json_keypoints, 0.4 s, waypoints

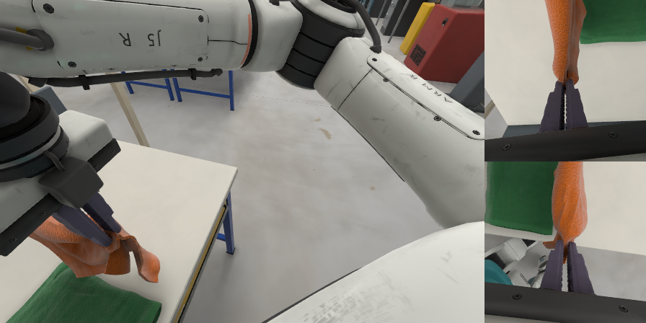R 340 98 1085, 8 8 -99, 75 -66 1, 8. L 501 284 1087, 24 11 -96, -74 66 -11, 4. Base. Head -24 46. Camera 143 -32 1362, 64 -29 -72, -41 -91 0
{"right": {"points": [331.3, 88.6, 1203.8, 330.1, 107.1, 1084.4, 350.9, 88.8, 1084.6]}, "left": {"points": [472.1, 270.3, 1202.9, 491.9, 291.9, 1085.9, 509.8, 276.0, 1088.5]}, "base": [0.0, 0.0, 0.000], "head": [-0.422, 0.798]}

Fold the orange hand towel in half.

{"right": {"points": [336.8, 81.4, 1163.2, 332.9, 103.1, 1044.5, 351.9, 86.5, 1043.5]}, "left": {"points": [479.0, 264.3, 1162.4, 495.9, 287.7, 1045.5, 511.0, 274.6, 1046.8]}}
